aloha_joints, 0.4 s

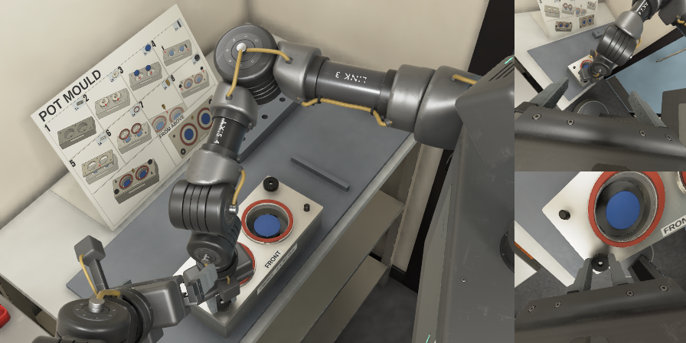R joints 87 15 -112 106 -69 -9 43, 448 -115 918, 0 0 -100, -68 -73 0, 29. L joints 89 36 -65 118 -62 16 -65, 459 35 1233, -4 -75 -66, -91 -24 32, 110. Torso joints 838. Base. Camera 223 426 2001, 17 -61 -78, -97 -26 -1
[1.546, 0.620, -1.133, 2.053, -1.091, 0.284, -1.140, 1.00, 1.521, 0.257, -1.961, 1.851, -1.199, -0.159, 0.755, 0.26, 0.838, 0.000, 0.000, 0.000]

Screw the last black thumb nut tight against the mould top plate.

[1.541, 0.625, -1.134, 2.058, -1.088, 0.280, -1.144, 1.00, 1.471, 0.271, -1.893, 1.845, -1.255, -0.192, 1.461, 0.00, 0.840, 0.000, 0.000, 0.000]
